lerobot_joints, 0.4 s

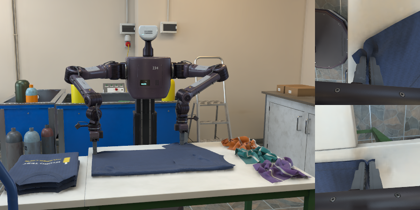R joints 88 58 -112 88 -66 0 30, 482 -356 815, 0 0 -100, -100 0 0, 6. L joints 92 39 -119 115 -64 -10 73, 377 153 814, 0 0 -100, 100 0 0, 5. Torso joints 726. Base. Camera 2246 -337 1349, -97 18 -16, 18 98 0
{"right_j1.pos": 88.1, "right_j2.pos": 58.4, "right_j3.pos": -111.8, "right_j4.pos": 88.3, "right_j5.pos": -66.4, "right_j6.pos": -0.4, "right_j7.pos": 29.9, "right_grip.pos": 5, "left_j1.pos": 91.9, "left_j2.pos": 39.5, "left_j3.pos": -119.1, "left_j4.pos": 115.0, "left_j5.pos": -63.9, "left_j6.pos": -10.0, "left_j7.pos": 72.7, "left_grip.pos": 4, "t1.pos": 726.0, "forward.pos": 0.0, "left.pos": 0.0, "turn_left.pos": 0.0}

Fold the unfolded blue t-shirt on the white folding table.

{"right_j1.pos": 87.9, "right_j2.pos": 57.8, "right_j3.pos": -111.8, "right_j4.pos": 87.5, "right_j5.pos": -66.2, "right_j6.pos": -0.1, "right_j7.pos": 29.7, "right_grip.pos": 0, "left_j1.pos": 91.7, "left_j2.pos": 39.2, "left_j3.pos": -119.1, "left_j4.pos": 114.2, "left_j5.pos": -63.7, "left_j6.pos": -9.9, "left_j7.pos": 72.4, "left_grip.pos": 5, "t1.pos": 725.6, "forward.pos": 0.1, "left.pos": 0.0, "turn_left.pos": 0.0}
